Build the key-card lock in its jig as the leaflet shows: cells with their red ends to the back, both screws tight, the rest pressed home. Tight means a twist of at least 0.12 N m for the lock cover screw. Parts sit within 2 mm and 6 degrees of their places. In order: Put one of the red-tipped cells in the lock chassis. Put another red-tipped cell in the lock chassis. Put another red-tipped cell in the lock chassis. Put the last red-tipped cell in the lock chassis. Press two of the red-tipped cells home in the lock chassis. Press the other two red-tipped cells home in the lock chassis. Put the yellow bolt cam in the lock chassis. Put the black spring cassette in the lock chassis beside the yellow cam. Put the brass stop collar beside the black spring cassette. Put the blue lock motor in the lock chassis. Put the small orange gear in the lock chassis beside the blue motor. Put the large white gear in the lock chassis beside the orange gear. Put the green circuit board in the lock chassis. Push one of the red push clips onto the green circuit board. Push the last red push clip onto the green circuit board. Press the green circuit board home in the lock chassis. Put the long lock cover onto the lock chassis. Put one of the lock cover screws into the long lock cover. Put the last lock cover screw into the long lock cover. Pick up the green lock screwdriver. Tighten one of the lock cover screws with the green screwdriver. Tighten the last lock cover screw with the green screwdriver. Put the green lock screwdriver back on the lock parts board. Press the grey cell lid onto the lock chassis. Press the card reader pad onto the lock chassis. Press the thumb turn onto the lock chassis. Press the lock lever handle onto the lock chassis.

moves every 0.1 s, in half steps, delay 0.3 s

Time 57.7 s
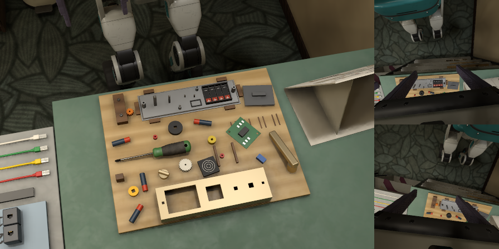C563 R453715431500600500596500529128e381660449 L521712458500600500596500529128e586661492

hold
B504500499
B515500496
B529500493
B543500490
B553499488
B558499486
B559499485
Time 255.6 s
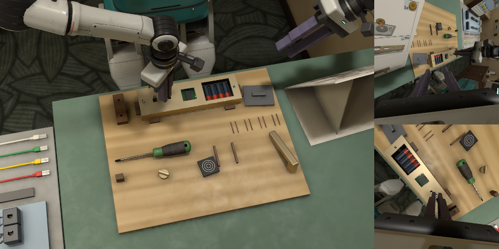C563 R503757402499600500445500416008e431662393 L570730419431571485431430485043e625689503

R606498528
R606498526
R595500526
R578502521
R555506513
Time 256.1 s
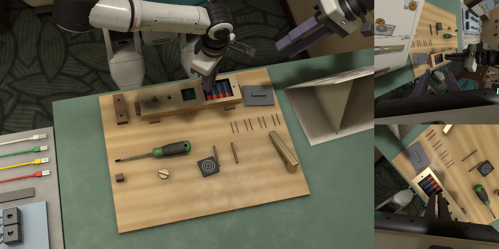C563 R532757410499600500445500416008e459666397 L570730419431571485431430485043e625689503

R534510508
R515512501e513500508
R504512499e505500503
R499510498
hold
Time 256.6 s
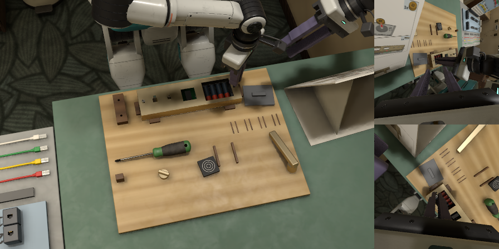C563 R543759413500600500445500416008e472670403 L570730419431571485431430485043e625689503

hold
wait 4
R500502500
R501504502
R499506503
R498508501
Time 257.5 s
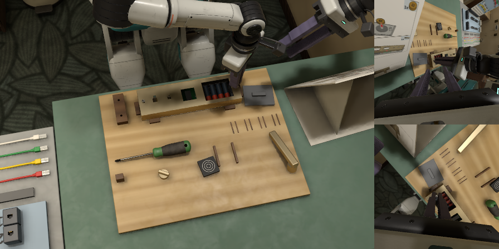C563 R543760412500600500445500416008e472670402 L570730419431571485431429485043e625689503

R500510500
R500512500
R501510502
R501508502
R500504500
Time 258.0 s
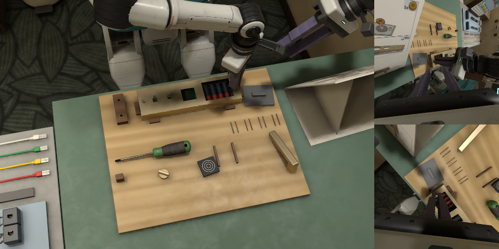C563 R543763413500600500445500416008e472671402 L570730419431571485431429485043e625689503

hold
hold
R500500500
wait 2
R500502500
R500504500
R500506500
hold
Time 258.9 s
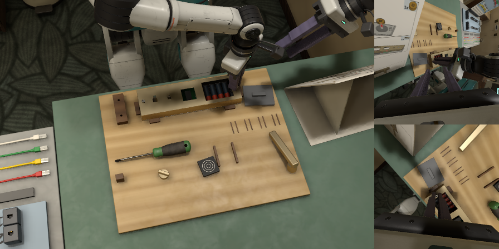C563 R543764413500600500445500416008e472672402 L570730419431571485431429485043e625689503

hold
hold
hold
R500502500500500500510e499512496
R500502500500500500506
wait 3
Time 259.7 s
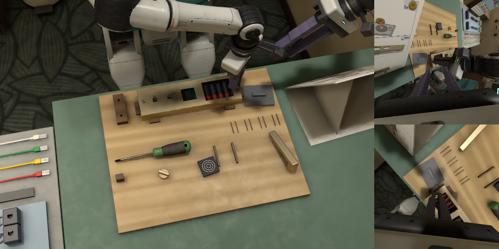C563 R543764413500600500445500416008e472674402 L570730419431571485431430485043e625689503

hold
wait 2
R500494500
R499488498
R496480495500498500500
R490476489500494500528
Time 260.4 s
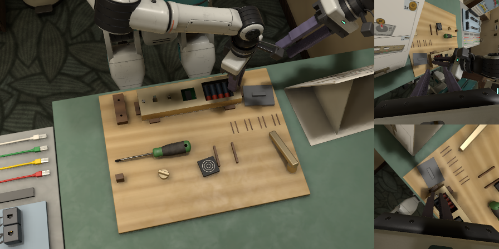C563 R543764413500600500445500416014e472674402 L570730419431571485431429485043e625689503

R475480475500488500500
R457486457499480498500
R440494438499470498500
R427502425499464498500
R421506421499462498500
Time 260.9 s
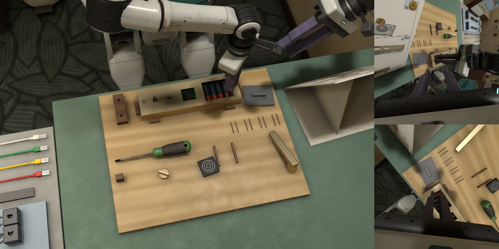C563 R535758405501600499456500410037e465671398 L570730419431571485431429485043e625689503

R419506419499462498500
R419506419499462498500
R419506421499462498500
R422504424499462498500
R428504429499466498500
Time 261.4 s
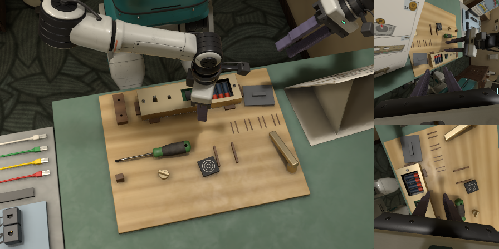C563 R514760383504600500491500400042e441673390 L570730419431571485431429485043e625689503

R443504441500472500500
R455502454500478500500
R469502470500484500500
R481502481500490500500
R491500492
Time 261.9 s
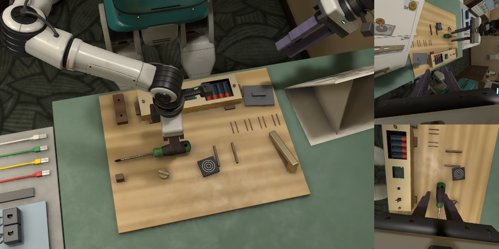C563 R499761368506600501516500401042e425677389 L570730419431571485431429485043e625689503

hold
hold
R502500499
hold
hold
hold
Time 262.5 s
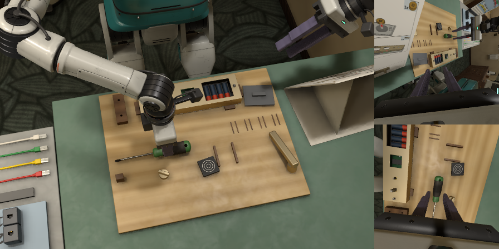C563 R496761365506600502521500402042e423678389 L570730419431571485431430485043e625689503

R500508500
R500518500e502502499
R501528497
R501532497
R502532499499498498500
R500528500
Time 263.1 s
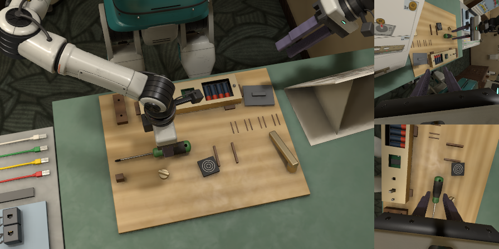C563 R496763365506600502521500402042e424679389 L570730419431571485431429485043e625689503

R500522500
R500516500
R500510500
R500506500
hold
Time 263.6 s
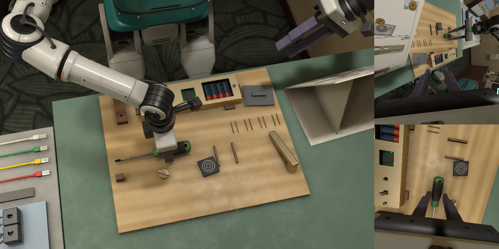C563 R497771365506600501522500402042e424682388 L570730419431571485431430485043e625689503

hold
hold
R500500500500500500480
hold
hold
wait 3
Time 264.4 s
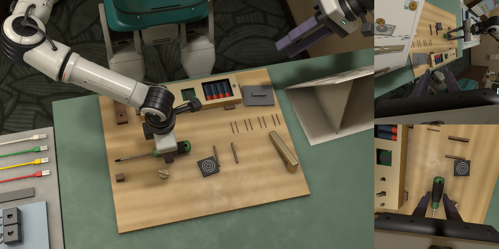C563 R497772365506600501521500402042e425683388 L570730419431571485431429485043e625689503

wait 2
R500496500
R500492500 L499498498
R503482501501500497500 L488494489
R506472504503500495500 L472488480
R513458513504500486500 L450478464
R520446523505500477500 L431468449
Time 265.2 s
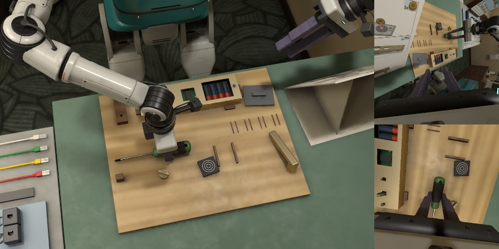C563 R497771365507600501521500402032e424682388 L570730418431571485431429485043e625689502

R529434530506500468500 L420464442
R535424535508500461500 L420464442e493478416
R538418538509500457500 L422464442e490476417
R538416538511500456500 L422464442e483476415
R535420537510500459500 L425468445e478478419
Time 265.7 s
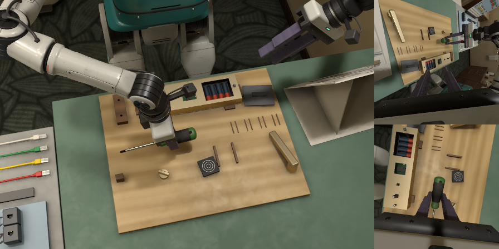C563 R502757371527596506521500402032e412680391 L553722406431571486430430485043e626686482

R532424534508500461500 L433470449e474476427
R526436529508500468500 L444474457
R520450523506500475500 L456480468
R516466516504500482500 L472486478
R509480510503500489500 L483492487
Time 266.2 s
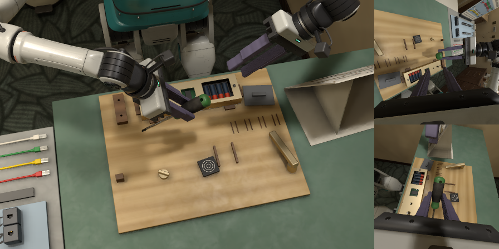C563 R511735381560579513521500402032e398683395 L533714391431571486430430485043e619679461

R504492505 L492496494
R503496501
hold
hold
hold
